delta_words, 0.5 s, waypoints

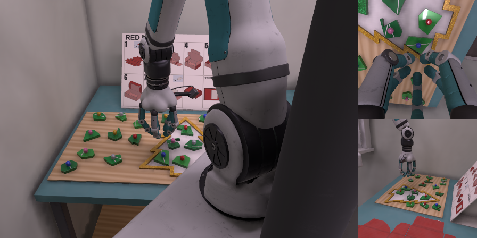R -56 512 725, 0 100 1, -74 1 -68, 25, tips 0 -21 147, 19 -6 146, 12 16 146, -12 16 146, -19 -6 146. Base. Camera 1412, 0 55 84, 100 0 0

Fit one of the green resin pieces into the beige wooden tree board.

R right 9 down 85 near 1 tipaway 0 close 10t500506499i496501500m497496500r503496500l504501500 B500500500
